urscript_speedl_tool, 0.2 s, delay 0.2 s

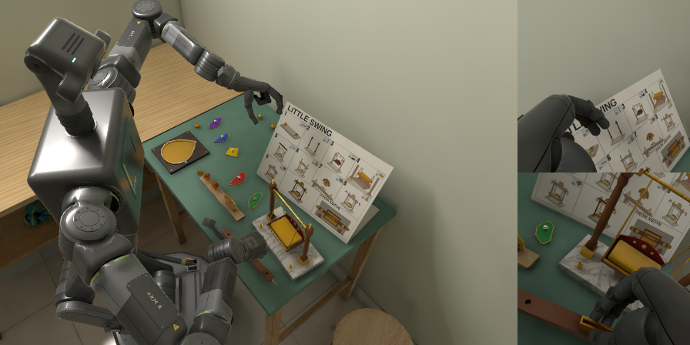R -33 1037 545, -13 98 16, 79 0 62, 5, tips 15 35 125, 24 54 126, 6 56 125, -10 42 57, -22 41 51. L 26 779 865, 35 82 -45, -91 19 -36, 63, tips 15 -7 125, 23 -86 126, 7 -85 125, -10 -40 66, -21 -39 60. Base. Camera 1110, 0 77 63, 100 0 0

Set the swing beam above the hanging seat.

speedl(in_tool([0.004, -0.008, -0.019, -0.02, 0.02, 0.02]), a=5) # right
rq_move(255) # right
set_thumb([0.000, 0.000, 0.000]) # right
set_index([0.000, 0.000, 0.000]) # right
set_middle([0.000, 0.000, 0.000]) # right
set_ring([0.000, 0.000, 0.000]) # right
set_little([0.000, 0.000, 0.000]) # right
speedl(in_tool([0.000, 0.000, 0.000, 0.00, 0.00, 0.00]), a=5) # left
rq_move(87) # left
set_thumb([0.000, 0.000, 0.000]) # left
set_index([0.000, 0.000, 0.000]) # left
set_middle([0.000, 0.000, 0.000]) # left
set_ring([0.000, 0.000, 0.000]) # left
set_little([0.000, 0.000, 0.000]) # left
set_base([0.000, 0.000, 0.00])
